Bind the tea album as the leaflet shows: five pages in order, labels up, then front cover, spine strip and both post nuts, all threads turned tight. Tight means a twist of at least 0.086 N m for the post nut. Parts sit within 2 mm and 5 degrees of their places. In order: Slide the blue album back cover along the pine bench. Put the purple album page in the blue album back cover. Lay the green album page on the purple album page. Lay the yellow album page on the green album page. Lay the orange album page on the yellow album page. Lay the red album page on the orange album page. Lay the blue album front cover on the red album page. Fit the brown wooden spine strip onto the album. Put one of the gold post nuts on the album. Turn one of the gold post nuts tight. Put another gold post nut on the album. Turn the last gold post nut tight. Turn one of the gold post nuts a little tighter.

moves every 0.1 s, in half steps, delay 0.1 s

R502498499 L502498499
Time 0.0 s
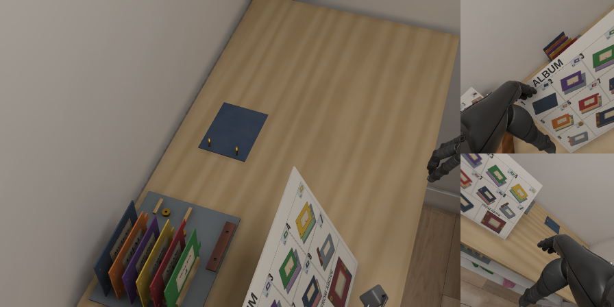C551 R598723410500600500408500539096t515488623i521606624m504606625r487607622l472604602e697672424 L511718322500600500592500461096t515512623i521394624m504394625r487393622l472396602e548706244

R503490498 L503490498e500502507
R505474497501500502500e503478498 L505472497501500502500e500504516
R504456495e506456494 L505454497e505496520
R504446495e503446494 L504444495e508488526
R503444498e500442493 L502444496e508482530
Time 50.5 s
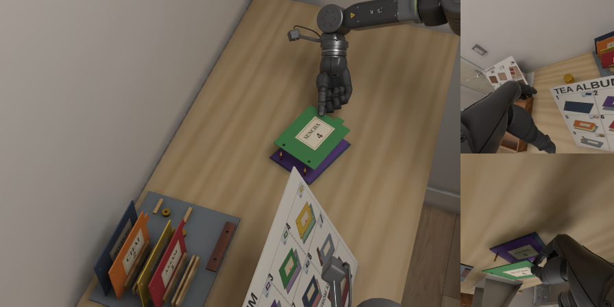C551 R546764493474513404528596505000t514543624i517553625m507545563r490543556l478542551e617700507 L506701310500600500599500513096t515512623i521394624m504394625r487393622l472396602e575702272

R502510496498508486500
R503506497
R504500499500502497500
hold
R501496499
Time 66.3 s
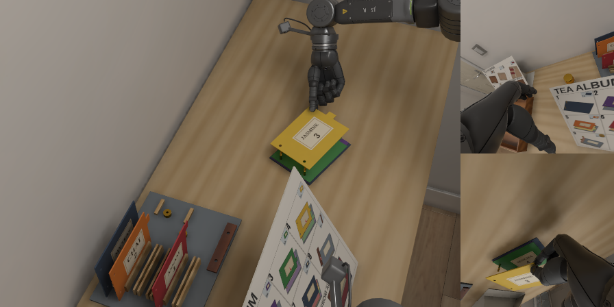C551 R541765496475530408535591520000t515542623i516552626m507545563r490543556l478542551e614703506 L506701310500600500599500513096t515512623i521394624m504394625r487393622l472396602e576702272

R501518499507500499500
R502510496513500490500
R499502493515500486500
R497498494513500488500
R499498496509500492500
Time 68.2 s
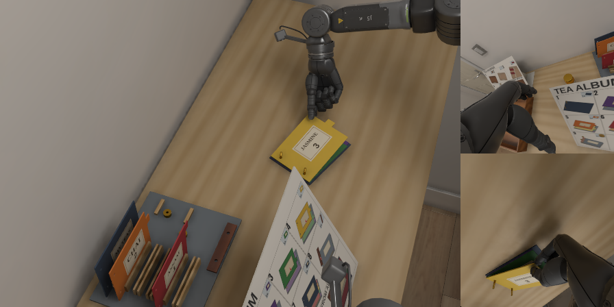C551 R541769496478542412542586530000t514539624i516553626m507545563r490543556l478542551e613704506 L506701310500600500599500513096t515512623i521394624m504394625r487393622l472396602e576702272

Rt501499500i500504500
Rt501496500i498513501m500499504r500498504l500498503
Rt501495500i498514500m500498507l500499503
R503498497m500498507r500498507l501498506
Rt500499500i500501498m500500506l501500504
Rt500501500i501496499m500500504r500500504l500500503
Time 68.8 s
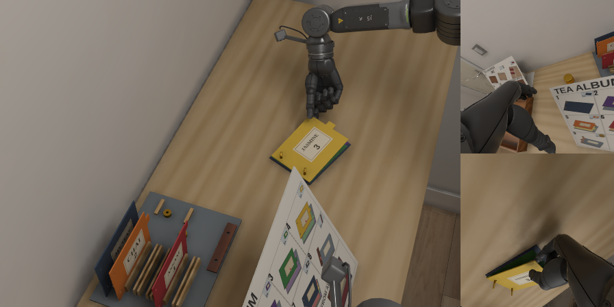C551 R541769496478541412542586530005t515533624i515564626m507543569r490541560l478540554e613704506 L506701310500600500599500513096t515512623i521394624m504394625r487393622l472396602e576702272

Rr500500502l500500502
R501502499506500500500m500500502r500500502
R503510497513500499500
R508512503516500496500l500500501
R519506515510500496500r500500501
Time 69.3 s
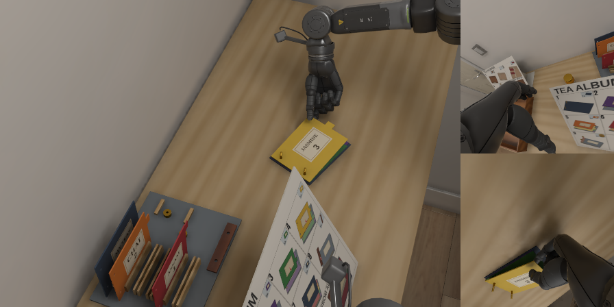C551 R541771496478545414542584533003t515534624i516560626m507543574r490541565l478540558e614704506 L506701310500600500599500513096t515512623i521394624m504394625r487393622l472396602e576702272

R526500525504500499500l501499501
R529492531
R518478519501498504500
R497460500504494510500
R471454475507490519500
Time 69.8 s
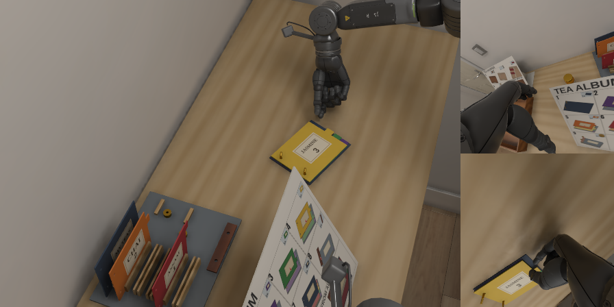C551 R546771502479549416543582537003t515534624i516560626m507543574r490540566l479539560e616699506 L506701310500600500599500513096t515512623i521394624m504394625r487393622l472396602e576702272

R447462456509488527500
R431472441510486531500
R424478434509484533500
R423478436510484534500
R425480436510484534500
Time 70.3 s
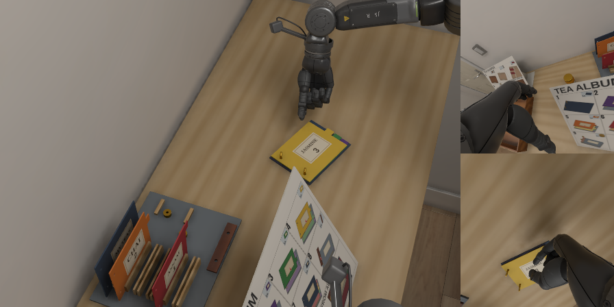C551 R532762490477551417518586548003t515534624i516560626m507543574r490540566l479539560e616700506 L506701310500600500599500513096t515512623i521394624m504394625r487393622l472396602e576702272

R424480434510484534500
R424482434510484534500
R424482434510484534500
R425484436510484534500e458530485
R425484436510486534500e458530482
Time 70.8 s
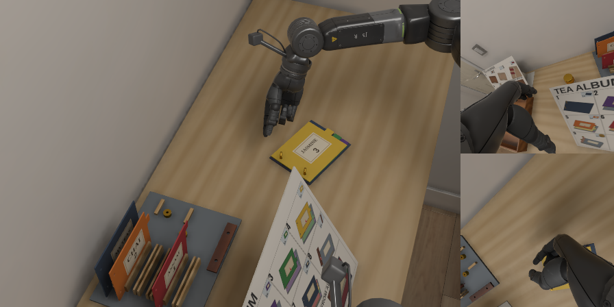C551 R509758472474551418481580556003t515534624i516560626m507543574r490540566l479539560e605711503 L506701310500600500599500513096t515512623i521394624m504394625r487393622l472396602e575702272

R424482434510486534500
R427486434509486533500
R425486436510484534500
R427486434510484534500
R427488434510486534500
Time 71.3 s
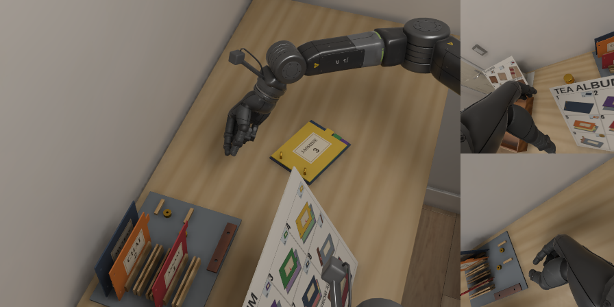C551 R491755457471550418453567558003t515534624i516560626m507543574r490540566l479539560e595719497 L506701310500600500599500513096t515512623i521394624m504394625r487393622l472396602e575702272

R427490434510486534500
R423490433510484534500
R423490433510484534500
R426492433510486534500
R428496433510486534500
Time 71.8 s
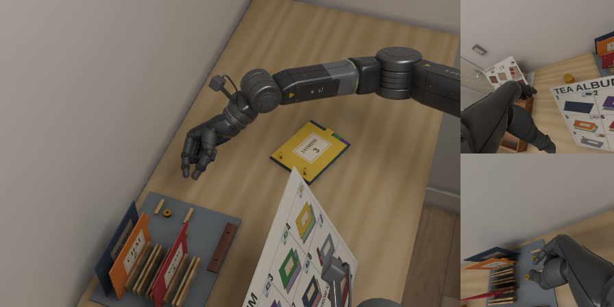C551 R470752440468548418427543553003t515534624i516560626m507543574r490540566l479539560e580727485 L506701310500600500599500513096t515512623i521394624m504394625r487393622l472396602e575702272

R431496433510486534500
R444500443509488527500
R462502456505492520500
R478504474504496513500
hold
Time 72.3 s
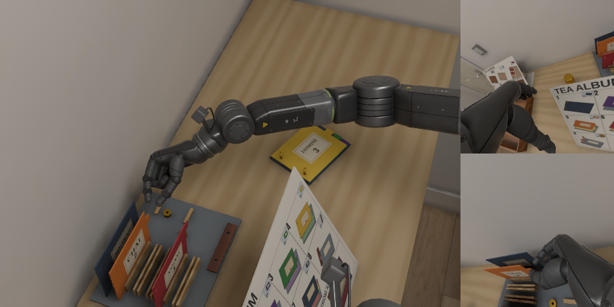C551 R454752424466546418413518546003t515534624i516560626m507543574r490540566l479539560e569731470 L506701310500600500599500513096t515512623i521394624m504394625r487393622l472396602e575702272

hold
R503498500
hold
R503500497
R500502492500502500500
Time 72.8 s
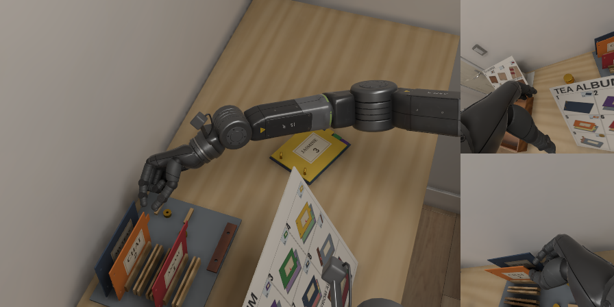C551 R452752423465546418412515546003t515534624i516560626m507543574r490540566l479539560e568732468 L506701310500600500599500513096t515512623i521394624m504394625r487393622l472396602e575702272

R499508482
R495510474
R492514471499502499500
R491512473
R494508479
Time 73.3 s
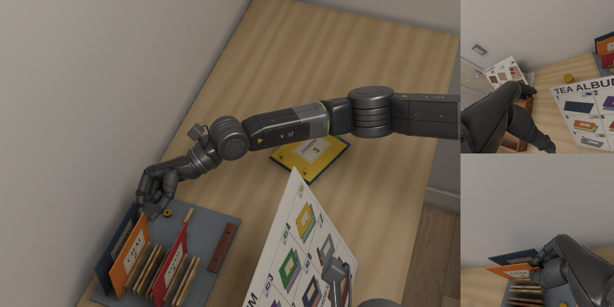C551 R450756417464545418413516547003t515534624i516560626m507543574r490540566l479539560e566733464 L506701310500600500599499513096t515512623i521394624m504394625r487393622l472396602e575702272

R499502487
hold
R503498497i499500500
hold
hold
hold
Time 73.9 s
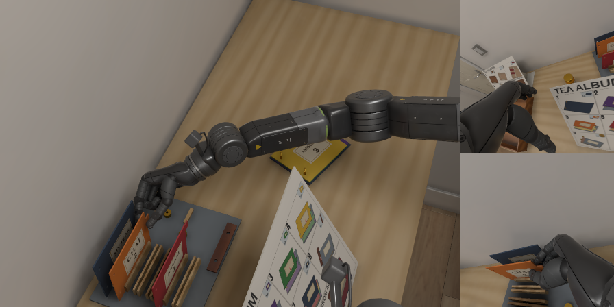C551 R450756415464545418413516547002t515534624i516559625m507543574r490540566l479539560e565733463 L506701310500600500599500513096t515512623i521394624m504394625r487393622l472396602e575702272

Rt500504500i501495500
R501496499
Rt500504500i501495500
Rt500504500i501495500
Rt500504500i500496500
Rt500501499i500498499
